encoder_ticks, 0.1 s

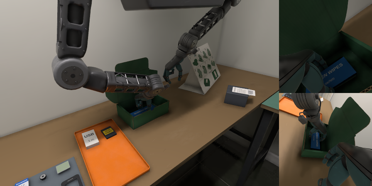R joints 52 71 -125 134 4 -35 38, 165 -197 157, -8 -16 -98, 43 88 -18, 42, tips 14 18 124, 23 75 125, 7 75 125, -10 40 66. L joints 5 23 -93 95 -33 -79 106, 169 13 30, 0 0 -100, -100 -8 0, 53, tips 15 -13 125, 24 -80 125, 6 -81 125, -10 -43 55. Torso joints 597. Base. Camera -444 401 513, 76 -45 -46, -53 -85 -4
2645,2859,630,3571,2089,1652,2484,42,14,18,124,23,75,125,7,75,125,-10,40,66,2108,2308,993,3132,1670,1147,3249,53,15,-13,125,24,-80,125,6,-81,125,-10,-43,55,597,0,0,2048

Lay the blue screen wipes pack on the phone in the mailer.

2645,2859,630,3571,2090,1653,2484,42,15,18,124,24,76,125,7,75,125,-10,41,65,2107,2305,995,3124,1669,1153,3252,39,16,-16,125,24,-78,126,6,-80,125,-10,-42,56,597,0,0,2048
